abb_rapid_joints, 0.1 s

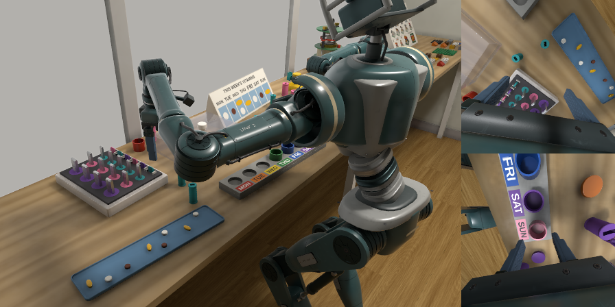R joints 92 41 -94 135 -91 88 -9, 296 -118 94, 0 0 -100, 97 23 0, 54. L joints 129 95 -112 110 -86 107 -123, 328 475 181, 0 -1 -100, -64 77 -1, 110. Torso joints 313. Base. Camera -516 896 685, 68 -54 -50, -62 -79 0
T_ROB_R: MoveAbsJ [92.1,40.9,-93.6,135.0,-90.5,87.6,-9.3], vmax, fine, tool0;
T_ROB_R: g_MoveTo 54.4;
T_ROB_L: MoveAbsJ [129.2,94.9,-111.5,110.3,-86.2,107.4,-123.4], vmax, fine, tool0;
T_ROB_L: g_MoveTo 110.0;
Set_torso [313.4];
Set_base [0.0,0.0,0.0];

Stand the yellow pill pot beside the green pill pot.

T_ROB_R: MoveAbsJ [92.0,53.6,-93.7,137.5,-91.3,88.2,-20.5], vmax, fine, tool0;
T_ROB_L: MoveAbsJ [129.2,95.0,-111.4,110.8,-86.6,107.3,-123.3], vmax, fine, tool0;
Set_base [-0.1,-0.2,0.0];
